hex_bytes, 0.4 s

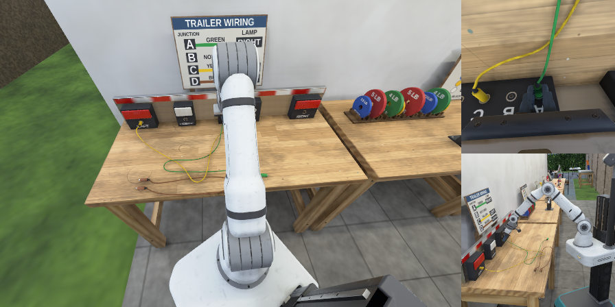R -33 599 786, -5 88 47, -100 0 -10, 13. Base. Head -37 49. Camera 656, 0 75 66, 100 0 0

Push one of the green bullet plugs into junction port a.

7EB7FD80D808815808B97800800800800800
